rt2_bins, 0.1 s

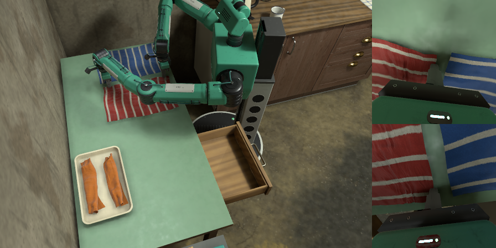R 422 -110 813, -1 6 -100, 29 -96 -6, 0. L 740 -15 814, -3 5 -100, 29 -96 -6, 0. Base. Camera 298 1247 2139, -1 -60 -80, -100 -1 2

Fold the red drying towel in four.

0 128 129 128 128 128 128 249 128 128 128 128 128 128 251 128 128 128
